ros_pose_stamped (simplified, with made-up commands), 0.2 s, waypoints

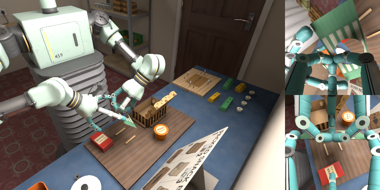R 450 -9 167, 21 67 -72, 74 -58 -33, 142, tips 0 -82 147, 71 41 147, -71 41 147. L 456 17 179, -18 -68 -71, 18 68 -71, 2, tips 0 11 132, 6 -4 133, -7 -4 133. Base. Camera 922 -250 657, -60 53 -60, 67 75 -1
right_pose: {position: {x: 0.4495, y: -0.0095, z: 0.1675}, orientation: {x: -0.856, y: -0.353, z: -0.241, w: 0.291}}
right_gripper: {position: 0.1421}
right_thumb: {thumb_x: 0.0000, thumb_y: -0.0818, thumb_z: 0.1467}
right_index: {index_x: 0.0707, index_y: 0.0408, index_z: 0.1467}
right_middle: {middle_x: -0.0707, middle_y: 0.0408, middle_z: 0.1467}
left_pose: {position: {x: 0.4558, y: 0.0171, z: 0.1785}, orientation: {x: -0.120, y: -0.916, z: 0.379, w: 0.050}}
left_gripper: {position: 0.0019}
left_thumb: {thumb_x: 0.0000, thumb_y: 0.0112, thumb_z: 0.1325}
left_index: {index_x: 0.0063, index_y: -0.0037, index_z: 0.1326}
left_middle: {middle_x: -0.0073, middle_y: -0.0043, middle_z: 0.1326}
base: {forward: 0.0000, left: 0.0000, turn_left: 0.000}

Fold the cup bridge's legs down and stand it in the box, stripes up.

right_pose: {position: {x: 0.4490, y: -0.0124, z: 0.1502}, orientation: {x: -0.856, y: -0.353, z: -0.242, w: 0.290}}
left_pose: {position: {x: 0.4557, y: 0.0170, z: 0.1785}, orientation: {x: -0.120, y: -0.916, z: 0.379, w: 0.050}}
left_gripper: {position: 0.0000}
left_thumb: {thumb_x: 0.0000, thumb_y: 0.0074, thumb_z: 0.1299}
left_index: {index_x: 0.0013, index_y: -0.0004, index_z: 0.1291}
left_middle: {middle_x: -0.0031, middle_y: -0.0019, middle_z: 0.1296}
base: {forward: -0.0001, left: 0.0000, turn_left: 0.000}
